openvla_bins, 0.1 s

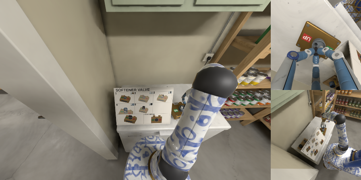R 398 104 703, -1 71 71, -98 15 -16, 9, tips 0 -12 146, 11 6 146, -11 7 146. Base. Camera 703, 0 -70 -71

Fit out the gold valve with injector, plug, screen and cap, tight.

128 129 129 128 128 128 0 128 128 128 128 128 128 128 128 128 128 128 128
